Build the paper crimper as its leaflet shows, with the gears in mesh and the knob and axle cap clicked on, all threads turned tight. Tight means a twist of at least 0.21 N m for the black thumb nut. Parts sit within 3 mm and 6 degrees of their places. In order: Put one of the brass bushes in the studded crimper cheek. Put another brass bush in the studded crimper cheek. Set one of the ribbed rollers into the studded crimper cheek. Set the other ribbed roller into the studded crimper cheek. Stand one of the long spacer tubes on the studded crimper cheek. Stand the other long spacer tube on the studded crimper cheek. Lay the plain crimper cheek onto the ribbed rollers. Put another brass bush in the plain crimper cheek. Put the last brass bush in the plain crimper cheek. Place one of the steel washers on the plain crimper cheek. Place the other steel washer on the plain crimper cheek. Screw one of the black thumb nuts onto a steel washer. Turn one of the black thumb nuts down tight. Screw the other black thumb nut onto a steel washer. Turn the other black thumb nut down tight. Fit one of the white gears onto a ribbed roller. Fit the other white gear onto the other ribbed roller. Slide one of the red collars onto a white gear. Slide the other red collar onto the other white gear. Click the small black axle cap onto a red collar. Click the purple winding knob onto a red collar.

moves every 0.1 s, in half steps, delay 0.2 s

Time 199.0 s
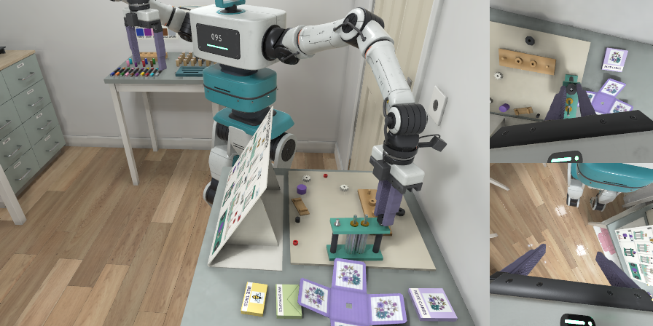C533 R417596550501600500576499435128e378543613 L579653417500600500503500400026e571557486

L502502501500602500500
L502502501500602500500
L500502500500602500500
L500502500500600500500
L500502500500600500500
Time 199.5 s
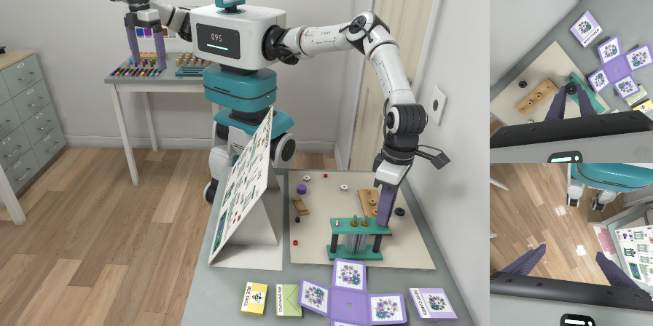C533 R417596550501600500576499435128e378543613 L579653417500600500427500432026e576560488

L502502501500602500500
L502502501500602500500
L502502501500602500500
L500502500500602500500
L500502500500600500500
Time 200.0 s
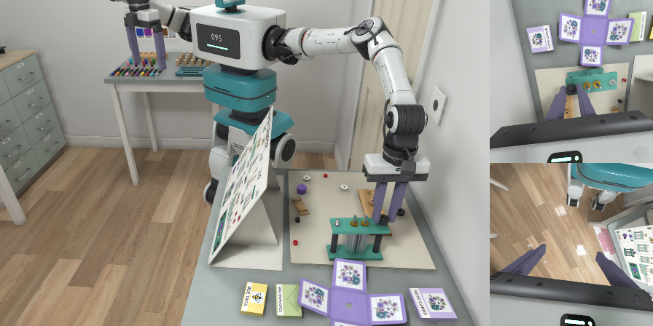C533 R417596550501600500576499435128e378543613 L579653417500600500402500521026e579564489

L502502501500600500500
L502502501500602500500
L500502500500602500500
L500502500500602500500
L502502501500602500500
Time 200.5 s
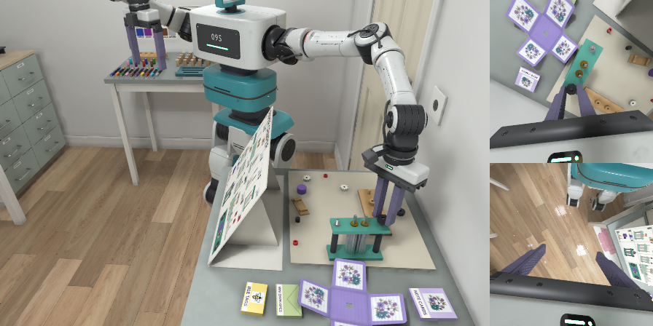C533 R417596550501600500576499435128e378543613 L579653417500600500460500592026e582567490

L502502501500600500500
L500502500500600500500
L500502500500602500500
L500502500500602500500
L502502501500602500500
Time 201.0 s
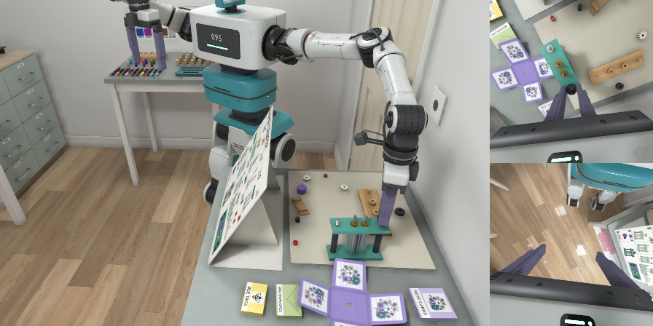C533 R417596550501600500576499435128e378543613 L579653417500600500552500586026e583570491

L502502501500594500500
L500502500500558500500
L500502500500522500500
hold
hold
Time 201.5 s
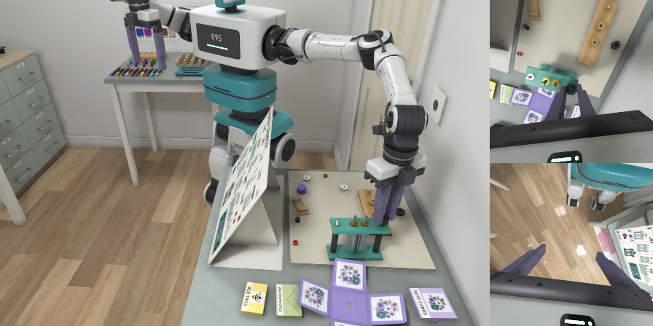C533 R417596550501600500576499435128e378543613 L579653417500600500593500537026e583571491

L500502500500498500510
L500502500500498500507
hold
hold
L501500498500492500500
L501498498500454500500
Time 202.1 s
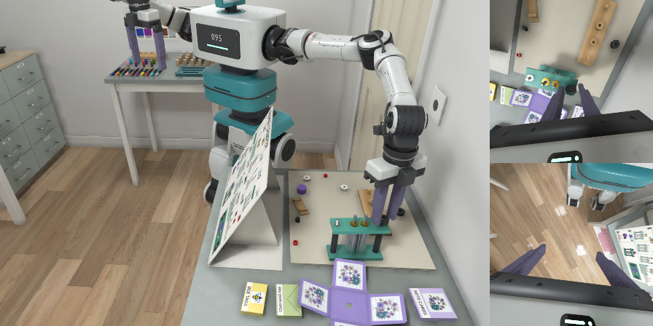C533 R417596550501600500576499435128e378543613 L579653417500600500593500537033e583571491

L498498499500412500500
L498500499500392500500
L500502500500390500500
L500500500500390500500
L500500500500390500500
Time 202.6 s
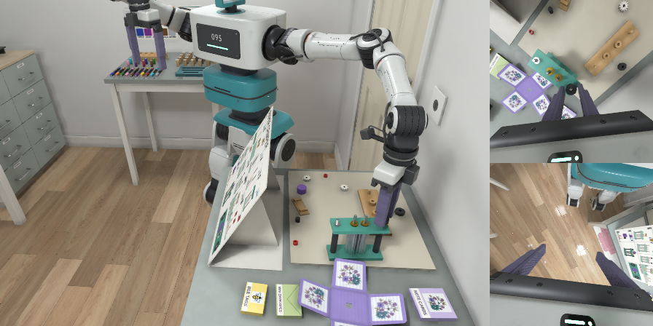C533 R417596550501600500576499435128e378543613 L579653417500600500551500586033e582569490

L500500500500390500500
L500502500500390500500e499496502
L498500499500390500500
L500502500500390500500
L500500500500390500500
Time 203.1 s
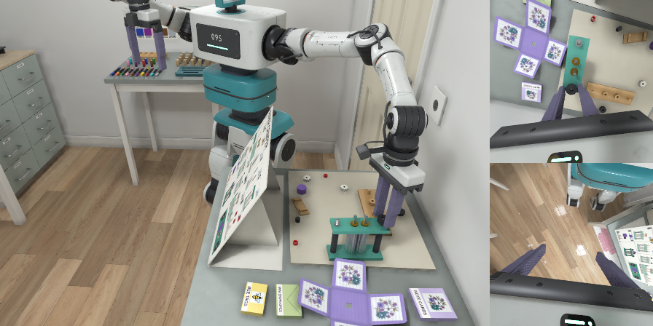C533 R417596550501600500576499435128e378543613 L579654417500600500444500583033e581567490

L500500500500390500500
L500500500500390500500
L500502500500390500500
L498502499500390500500
L500502500500390500500
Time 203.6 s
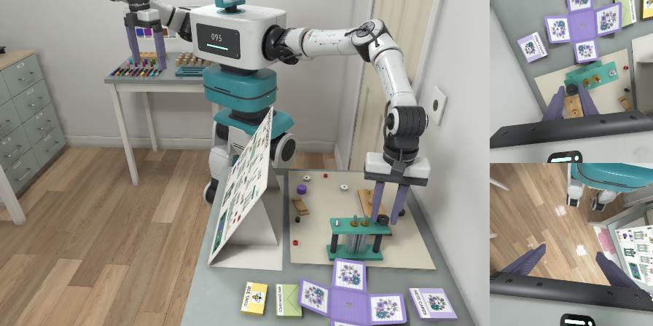C533 R417596550501600500576499435128e378543613 L579654417500600500400500504033e578564489

L500500500500390500500
L500500500500390500500
L500500500501390498500
L500500500500390500500
L500500500500390500500
